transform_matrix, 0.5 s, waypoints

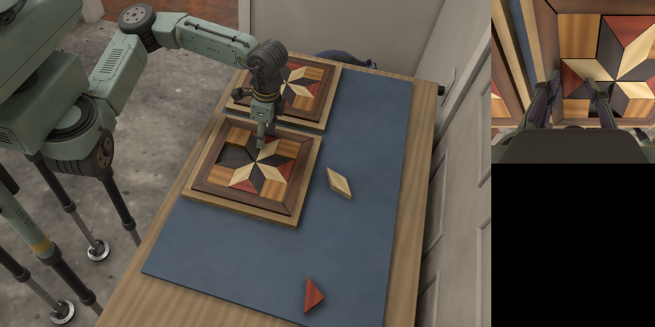R 556 277 57, 0 0 -100, -1 -100 0, 45. Base. Camera 735 -426 878, -19 58 -79, 95 31 0
matrix: 1.000 -0.008 -0.002 0.556 -0.008 -1.000 -0.003 0.277 -0.002 0.003 -1.000 0.057; gripper: 0.045
base: 0.000 0.000 0.000

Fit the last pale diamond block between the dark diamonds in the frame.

matrix: 1.000 -0.008 -0.001 0.556 -0.008 -1.000 -0.002 0.277 -0.001 0.002 -1.000 0.067; gripper: 0.047
